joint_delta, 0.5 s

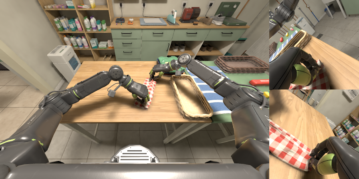R joints 69 41 -69 74 110 -57 -50, 574 -138 31, 5 22 -97, 33 92 22, 0, tips 17 49 120, 22 60 126, 4 53 123, -13 52 122, -27 54 109. L joints 60 26 -64 103 95 -70 -41, 372 -42 36, -4 -17 -98, 30 94 -18, 0, tips 17 -49 120, 22 -61 126, 4 -55 124, -13 -53 122, -28 -54 109. Torso joints 314. Base. Head 0 50. Camera 100 -1 478, 64 0 -77, 0 -100 0

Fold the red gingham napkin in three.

R482492515493514516480500t501521488i498480492m500494497r500501500l500500500 L464533528486544505433500t502480489i498520492m500507496r500499500l500500500 B500500500
